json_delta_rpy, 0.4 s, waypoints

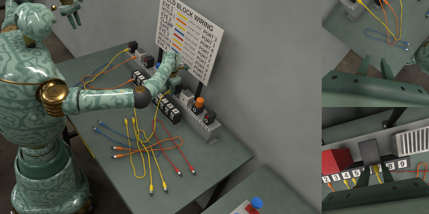R 640 -272 983, 13 0 -99, 0 -100 1, 32. L 412 311 1115, 16 -30 -94, -89 -45 -1, 32. Base. Camera -125 -1019 1937, 49 51 -71, 79 -60 12

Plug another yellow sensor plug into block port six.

{"right": {"position": {"x": -39.2, "y": 0.6, "z": 13.5}, "rotation": {"roll": 0.5, "pitch": -0.4, "yaw": 2.7}}, "left": {"position": {"x": -0.3, "y": -0.2, "z": 0.2}}}
